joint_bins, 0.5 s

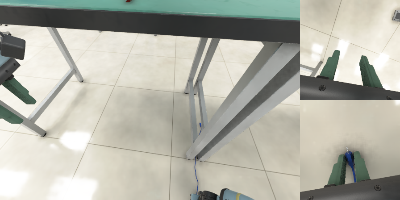R joints 66 30 -96 62 -150 34 -96, 312 -260 14, 0 0 -100, 27 96 0, 18. L joints 127 59 -54 125 -78 115 -22, 473 281 692, 1 0 -100, -100 0 -1, 40. Torso joints 54. Base. Head 0 51. Camera 313 0 920, 63 0 -78, 0 -100 0

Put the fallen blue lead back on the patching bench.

129 135 129 142 124 135 132 1 128 128 128 128 128 128 128 94 128 128 128 128 128 128
